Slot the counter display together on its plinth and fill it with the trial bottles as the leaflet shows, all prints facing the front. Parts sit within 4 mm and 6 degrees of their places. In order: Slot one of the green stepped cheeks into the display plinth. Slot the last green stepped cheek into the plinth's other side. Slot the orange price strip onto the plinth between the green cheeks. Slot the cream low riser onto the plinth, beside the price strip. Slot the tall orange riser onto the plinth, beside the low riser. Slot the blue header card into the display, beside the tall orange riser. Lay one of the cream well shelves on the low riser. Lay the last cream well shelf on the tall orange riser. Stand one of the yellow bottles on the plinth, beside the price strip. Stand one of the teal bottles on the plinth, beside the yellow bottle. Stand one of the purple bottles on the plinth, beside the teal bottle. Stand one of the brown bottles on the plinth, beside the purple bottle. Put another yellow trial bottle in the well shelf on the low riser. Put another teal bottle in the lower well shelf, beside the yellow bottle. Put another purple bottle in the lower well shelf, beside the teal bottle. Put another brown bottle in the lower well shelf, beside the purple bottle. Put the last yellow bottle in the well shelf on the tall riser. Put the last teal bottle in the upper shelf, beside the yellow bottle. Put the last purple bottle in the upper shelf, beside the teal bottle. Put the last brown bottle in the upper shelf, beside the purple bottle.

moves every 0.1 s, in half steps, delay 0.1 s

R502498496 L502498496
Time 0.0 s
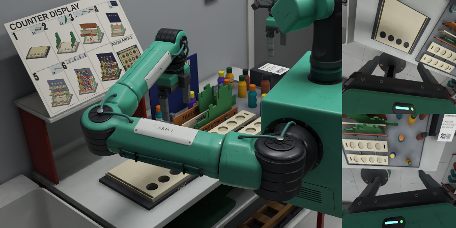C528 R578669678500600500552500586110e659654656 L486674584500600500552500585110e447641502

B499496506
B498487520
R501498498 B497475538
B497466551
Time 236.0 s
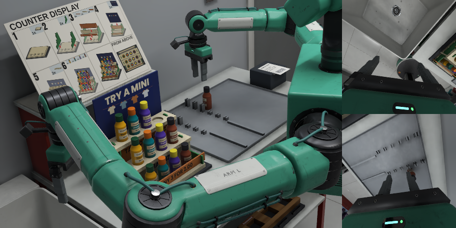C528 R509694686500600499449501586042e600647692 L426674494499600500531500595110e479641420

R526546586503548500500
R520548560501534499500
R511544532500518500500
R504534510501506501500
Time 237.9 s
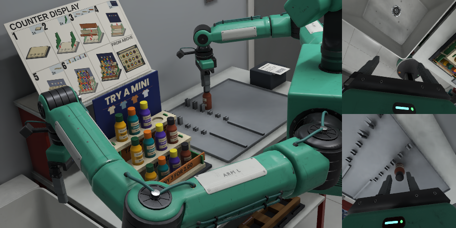C528 R514714703500600500480500598042e606651692 L426674494499600500531500595110e479641420

R501504499
hold
R503498497500500500460
R501498499500500500460
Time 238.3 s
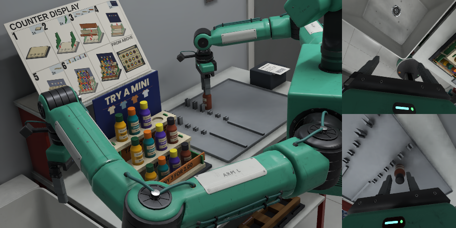C528 R514716703500600500480500598042e606652692 L426674494499600500531500595110e479641420

R501498499500500500468
hold
hold
hold
R501478499
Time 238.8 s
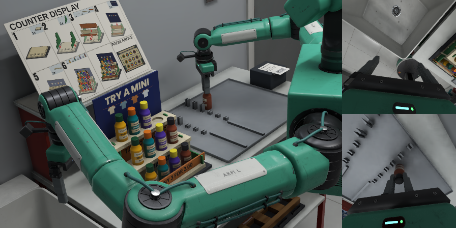C528 R514716703500600500480500598023e606652692 L426674494499600500531500595110e479641420

R501458499
R498436490500494500500
R495420476500486500500
R483418445500466500500e476480499
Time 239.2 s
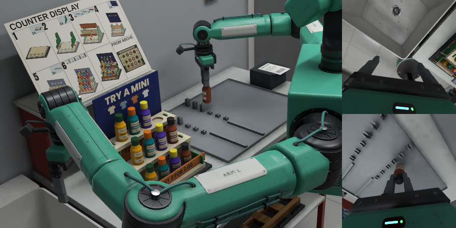C528 R513706702500600500477500597023e606650692 L426674494499600500531500595110e479641420

R470424416500444500500e462476500
R463434396500430500500
R462446386499424499500
R459452381499422499500
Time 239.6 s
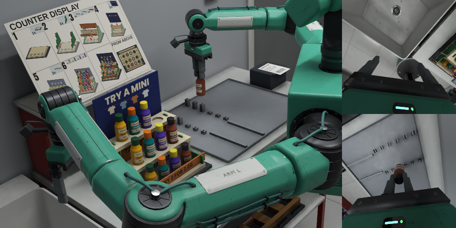C528 R507691683500600500438500578023e600646692 L426674494499600500531500595110e479641420

R457454379500422500500
R456456381499420501500e419476486
R456458381499420501500e413472481
R455458382500422500500e407474475
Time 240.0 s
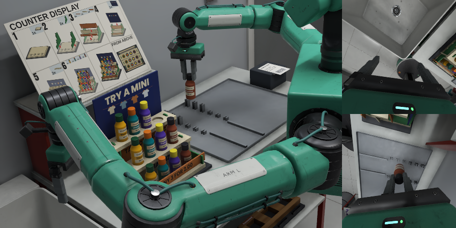C528 R497682658501600500404500529023e585642690 L426674494499600500531500595110e479641420

R453460381500420500500
R445464387500420500500
R438468391497422500500
R431472401497426500500e398480445
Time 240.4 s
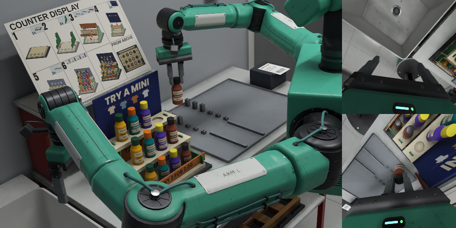C528 R485674632501600501405501469023e564637683 L426674494499600500531500595110e479641420

R430482417499432501500
R440500441500450503500
R458518466501468501500
R480530486500484500500
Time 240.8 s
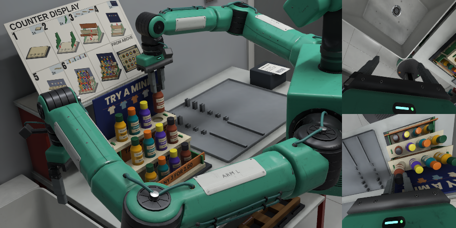C528 R471672616501600501427501431023e544635672 L425674494500600500531500595110e479641420

R497532497499494501500
R503520503
hold
R503498500
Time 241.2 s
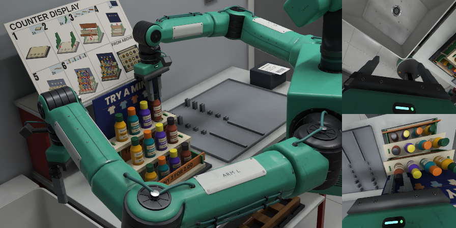C528 R469678615500600501431501428023e542638671 L426674494499600500531500595110e479641420

hold
hold
hold
R504498501
R504498504
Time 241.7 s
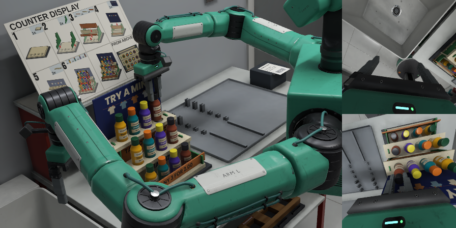C528 R469678615500600501431501428023e542638671 L426674494499600500531500595110e479641420

hold
hold
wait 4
R506502500501504501500
R507506498501508501500
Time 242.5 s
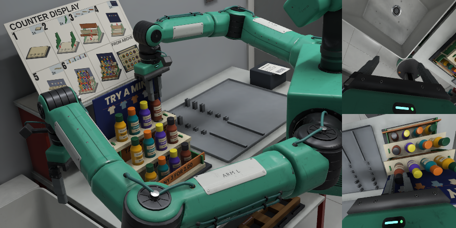C528 R469678616500600501430501428023e542638671 L426674494499600500531500595110e479641420

R507510498
R504512498
R503508500
hold
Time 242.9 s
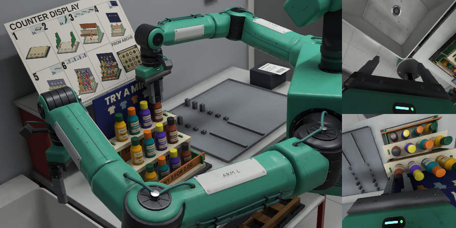C528 R470680615500600501428501430023e542639671 L426674494499600500531500595110e479641420

hold
R503498500499500501511
hold
hold
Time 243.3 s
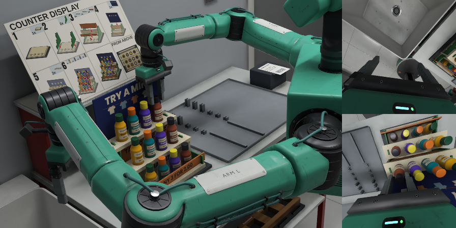C528 R470680615499600501428500430034e543639671 L426674494499600500531500595110e479641420

hold
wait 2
R501480501
R506460503500500500503e497478494
R524448504e509474503
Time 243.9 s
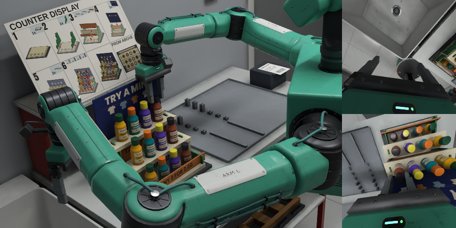C528 R470678615499600501428500430034e543639671 L425674494500600500531500595110e479641420

R548450507500500500520e529476516
R585462515
R615476521500500500520
R631488522
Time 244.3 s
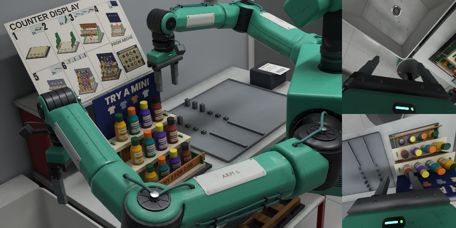C528 R483669617499600501428500430066e550634675 L425674494500600500531500595110e479641420

R635494523500500497504
R625498519e594506540
R609502516
R581504511
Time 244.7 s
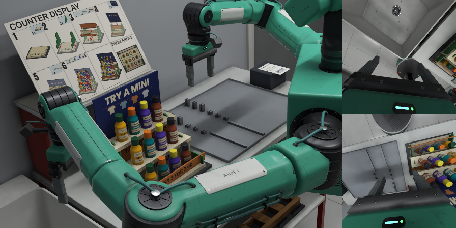C528 R510668622499600501428500430080e570635686 L426674494499600500531500595110e479641420

R553502509
R527500504
hold
hold
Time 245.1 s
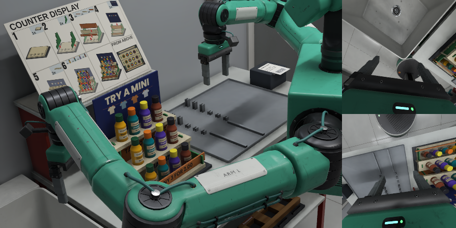C528 R520669624500600501428500430080e581637689 L426674494499600500531500595110e479641420

hold
hold
hold
hold
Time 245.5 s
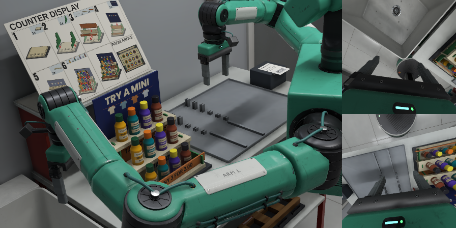C528 R519669623500600501428501430080e581637689 L426674494499600500531500595110e479641420

hold
hold
hold
hold
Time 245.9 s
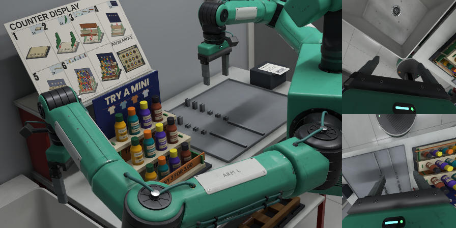C528 R519669623500600501428501430080e581637689 L426674494499600500531500595110e479641420

done
